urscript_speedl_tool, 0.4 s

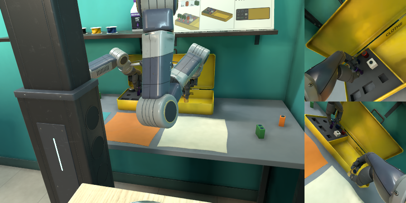R 128 366 915, -1 100 6, -7 -7 100, 13, tips 15 31 124, 24 59 126, 6 59 125, -10 43 56, -22 42 51. L -100 388 1101, 4 99 10, -33 11 -94, 8, tips 15 -35 125, 24 -58 126, 7 -57 125, -10 -43 56, -22 -41 51. Base. Camera 480, -2 39 92, 100 6 0

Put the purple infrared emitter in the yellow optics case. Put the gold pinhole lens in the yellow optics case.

speedl(in_tool([0.000, 0.000, 0.000, 0.00, 0.00, 0.00]), a=5) # right
rq_move(254) # right
set_thumb([0.000, 0.000, 0.000]) # right
set_index([0.000, 0.000, 0.000]) # right
set_middle([0.000, 0.000, 0.000]) # right
set_ring([0.000, 0.000, 0.000]) # right
set_little([0.000, 0.000, 0.000]) # right
speedl(in_tool([0.002, -0.005, 0.004, 0.00, 0.00, 0.00]), a=5) # left
rq_move(255) # left
set_thumb([0.000, 0.000, 0.000]) # left
set_index([0.000, 0.000, 0.000]) # left
set_middle([0.000, 0.000, 0.000]) # left
set_ring([0.000, 0.000, 0.000]) # left
set_little([0.000, 0.000, 0.000]) # left
set_base([0.000, 0.000, 0.000])
